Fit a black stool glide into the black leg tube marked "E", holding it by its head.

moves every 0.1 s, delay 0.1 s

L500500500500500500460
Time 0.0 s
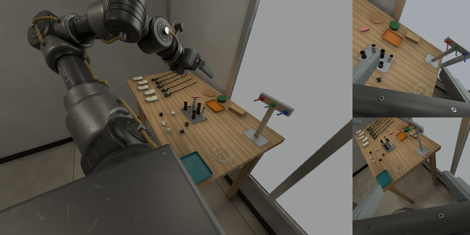C542 R588543259493559581599510501110e622526154 L522557374565564541566479428110e419525358

L495505503500498501460e497499497
L488512509499495502460e490491487
L480521515499492503460e483473471
L472528519499489504460e484465464
L467533521499487505461e490473472
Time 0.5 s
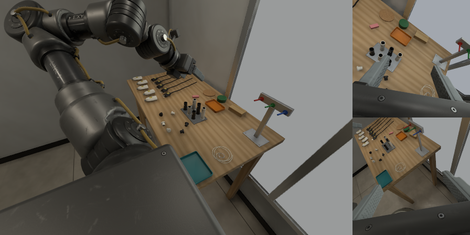C542 R588543259493559581599510501110e622526154 L514566381556568547575482437063e413515348

L467534522500488505500e494492488
L468535523500488504500
L469536522500487504500
L470537520500487504500
L471537519500488504500
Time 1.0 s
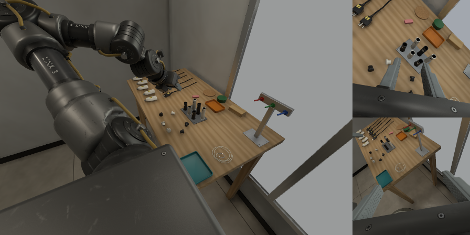C542 R588543259493559580599510501110e622526154 L498583391540571557588487454038e411516346

L473539518501488505500
L474541518501487505500
L476543516501486504500
L479544513501486504500
L483541510502487504500
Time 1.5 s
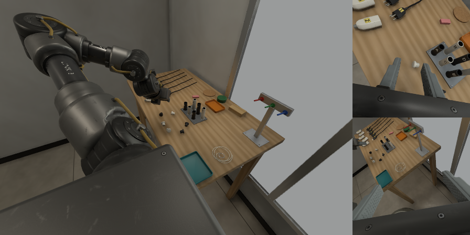C542 R588543259493559581599510501110e622526154 L483608401518573566598495479038e416526356

L489537507502489504500
L493530504502491503500
L496521501501493502500
L498512500501496501500
hold
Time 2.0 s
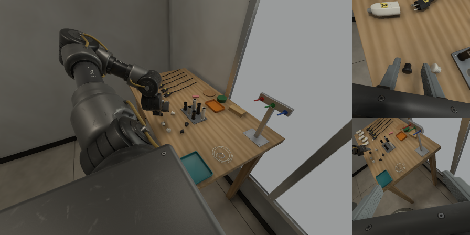C542 R588543259493559580599510501110e622526154 L479622403505572570600500493038e424535366

hold
L500501500
L500508501
L499514503499501500500
L499515502
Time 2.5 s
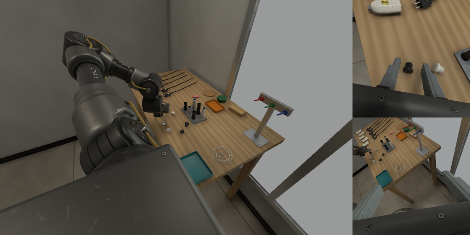C542 R588543259493559581599510501110e622526154 L479625404505571570600500493038e426537367

L499513501500501500500
L500511500
L500507500
L500503499
hold
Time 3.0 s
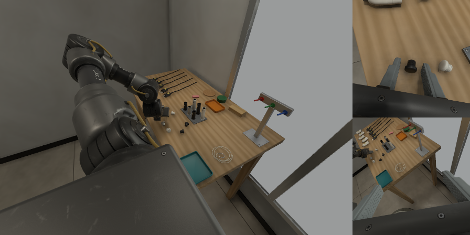C542 R588543259493559581599510501110e622526154 L479631404505572570600500492038e425539368

hold
L500500500500500500462
hold
hold
hold
hold
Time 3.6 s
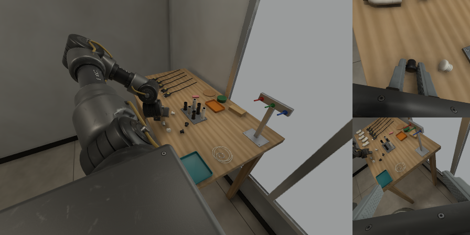C542 R588543259493559581599510501110e622526154 L479631404505572570600500492021e426539368

hold
L502490500499499498500
L505479499498498495500
L511475497494492487500
L517475496489486479500
L523478496486483475500
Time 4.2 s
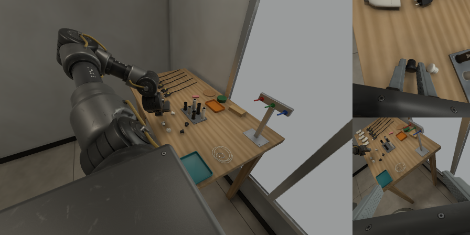C542 R588543259493559581599510501110e622526154 L482622404510575565599486501021e424535365

L527482496485482475500
L530485495483482476500
L533487495482481476500e500507502
L534490494481480478500
L534493494481480480500
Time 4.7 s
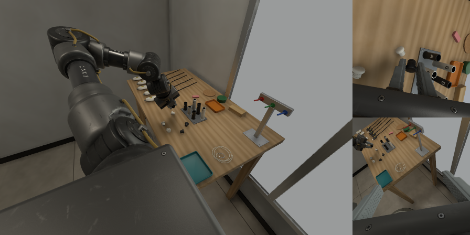C542 R588543259493559581599510501110e622526154 L498613401527584547576452544021e422532363

L534496495480480481500
L534498495479480482500
L531499494478480484500
L529500494477480485500
L525502496476480486500
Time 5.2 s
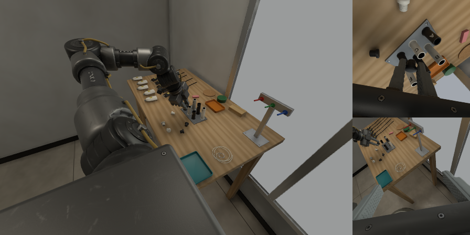C542 R588543259493559581599510501110e622526154 L517612397543587523530462588021e428542370

L520504497476480488500
L514504498477482490500
L509504498481485493500
L504503499486489495500
L501502499491493497500
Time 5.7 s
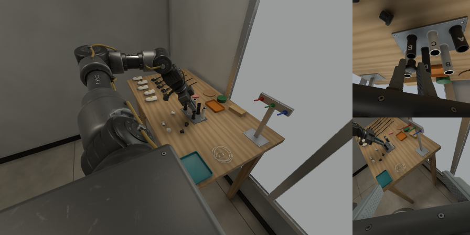C542 R588543259493559581599510501110e622526154 L524614396552585505499495600021e430546371

L500501500495497499500
hold
L500500500500500500500
hold
hold
L500502499
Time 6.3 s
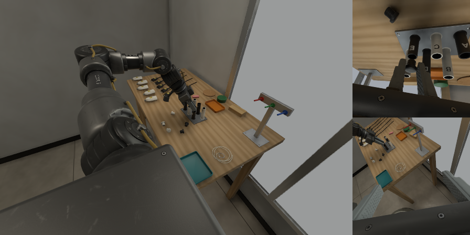C542 R588543259493559581599510501110e622526154 L524614396554584502494501600021e430546371

L500505499499500500500
L500506499
L499505500
L499506500
L500506500
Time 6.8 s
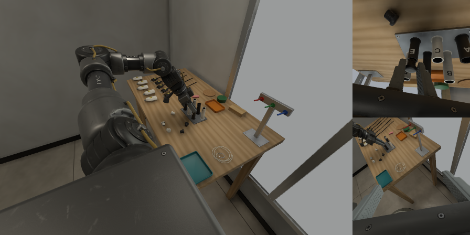C542 R588543259493559581599510501110e622526154 L524617396554584502494502600021e430546372

L500504500
L500503500500500501500
hold
hold
L499507500500497501500
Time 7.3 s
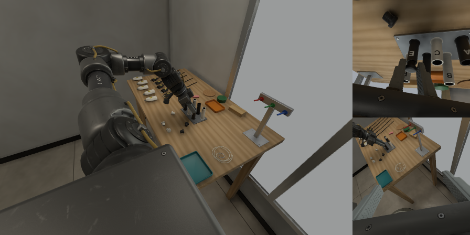C542 R588543259493559581599510501110e622526155 L524618397554584502494501600021e431547372

L499511500500493501500
L499512501499487502500
L499512501499483503500
L499512501499481502500
L499512501499482502500
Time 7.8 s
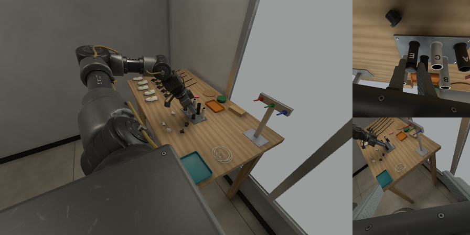C541 R588543259493559581599510501110e622526155 L524619397552585511477501597021e431547372

L499512501498488502500
hold
hold
L499512501499493502500
L499512501498486502500
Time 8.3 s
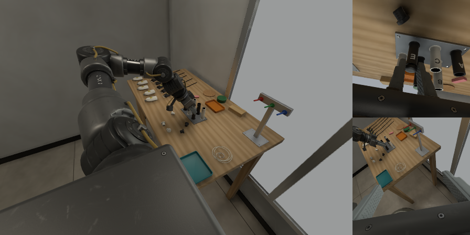C541 R588543259493559581599510501110e622526155 L524619397550584520461501592021e431547373

L499512501498483502500
L499512501498482502500
L499513500498483502500
L499513500498483502500
L499513500497483502500
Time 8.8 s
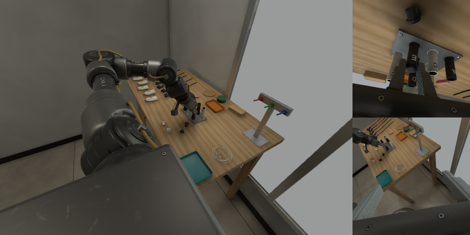C541 R588543259493559581599510501110e622526155 L524620397542584534436501577021e435551375

L499512500497485502500
R500500502 L499512500498496502500
L499512501498507502500
L499512501498512502500
L498512501498513502500
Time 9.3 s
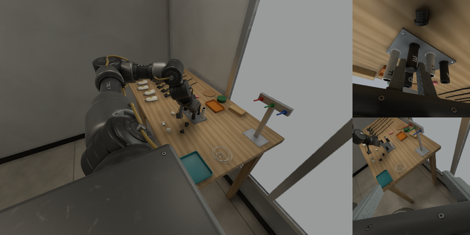C541 R588543259493559581599510501110e622526155 L525620397537584539426502567021e438556377

L498512501498514502500
L498511501499514503500
L498511501499509503500
hold
L499510501
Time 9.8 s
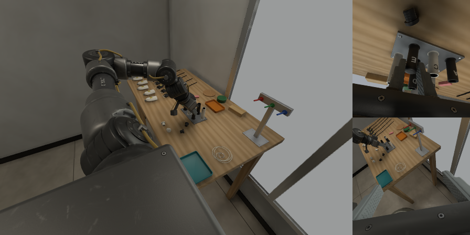C541 R588543259493559581599510501110e622526155 L524621397544584530442502581021e433550374

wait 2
L499508500
L499505500500501501500
L500501499500501500500
L500497499501500499500
L500496499
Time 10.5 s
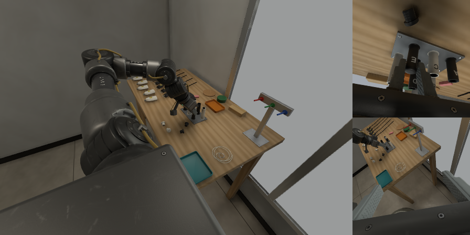C542 R588543259493559580599510501110e622526154 L524621396545584530442502582021e433549373

hold
hold
L500496499500500500512
hold
hold
hold
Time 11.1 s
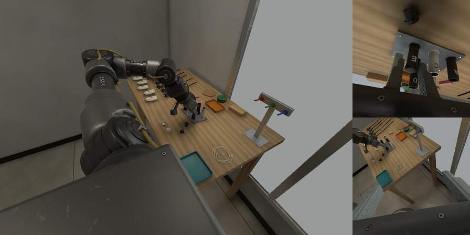C542 R588543259493559580599510501110e622526154 L524620396545584530442502581033e433549373

L499496499
L498487498
L494474496
L490462493e488488493
L487458491e488488492
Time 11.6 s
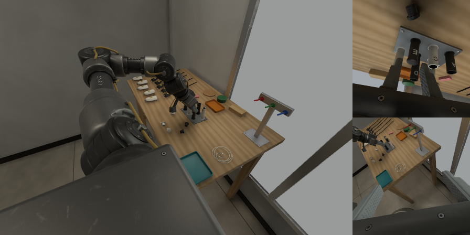C542 R588543259493559580599510501110e622526154 L523614395545584530442502582033e431547372

L486462491500500500500e487488491
L489472493
L495488496
hold
hold
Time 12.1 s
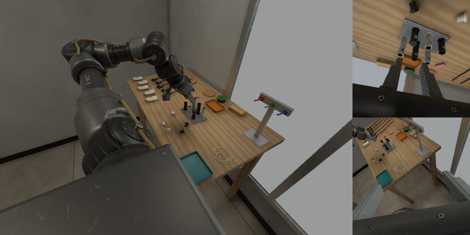C542 R588543259493559581599510501110e622526154 L518597391545584530442502582033e426541368

hold
hold
hold
hold
hold
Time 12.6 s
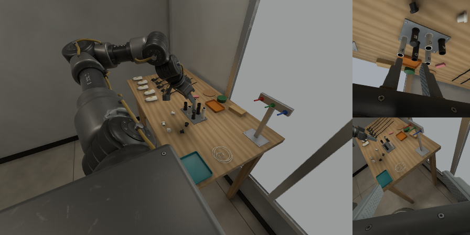C542 R588543259493559581599510501110e622526154 L518597391545584530442502582033e426542369

hold
hold
hold
hold
hold
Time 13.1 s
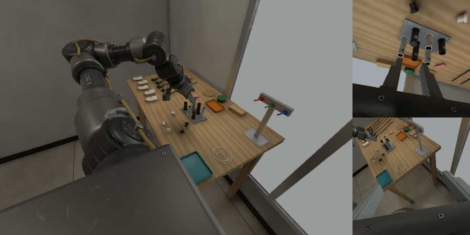C542 R588543259493559581599510501110e622526154 L518597391545584530442502582033e426542368

done
